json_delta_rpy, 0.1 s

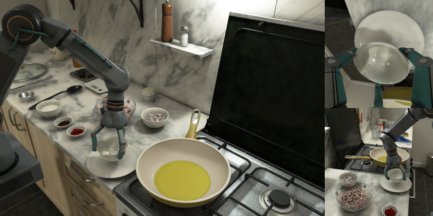R 372 -304 72, -26 -10 -96, 75 -64 -14, 101, tips 0 -60 147, 50 28 147, -51 28 147. Camera -79 -986 702, 62 60 -50, 69 -72 0

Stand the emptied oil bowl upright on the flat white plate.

{"arm": {"position": {"x": 0.1, "y": 0.2, "z": -6.5}, "rotation": {"roll": 0.8, "pitch": 0.0, "yaw": 0.0}, "grip": 0.61}}
